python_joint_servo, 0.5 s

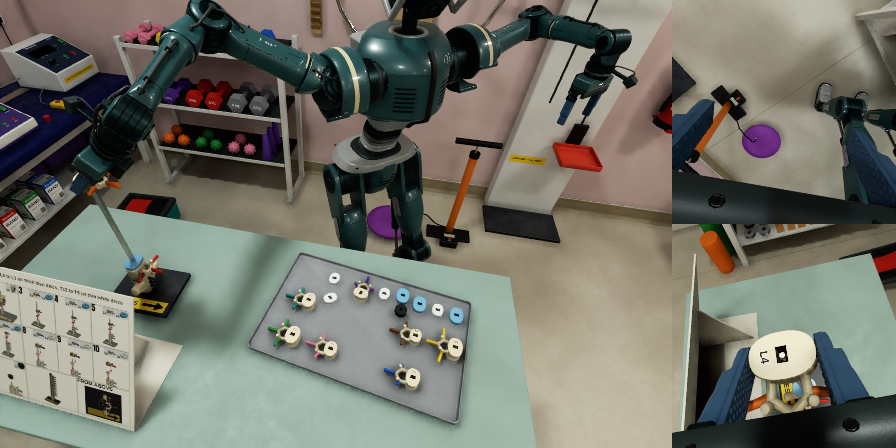R joints 35 127 -61 83 77 -81 -81, 82 -800 383, -45 -55 -70, -77 64 0, 49. L joints 61 105 -50 117 102 -96 16, 294 469 313, 1 0 -100, 0 -100 0, 110. Torso joints 444. Base. Camera 820 -665 840, -61 36 -70, 49 87 2
right.servo_j([0.608, 2.220, -1.057, 1.453, 1.339, -1.414, -1.405])
right.gripper.move(0.049)
left.servo_j([1.067, 1.826, -0.878, 2.050, 1.773, -1.683, 0.284])
left.gripper.move(0.110)
torso.move(0.444)
base.move(0.000, 0.000, 0.000)

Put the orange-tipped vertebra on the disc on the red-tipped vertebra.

right.servo_j([0.627, 2.138, -1.214, 1.497, 1.276, -1.303, -1.256])
right.gripper.move(0.043)
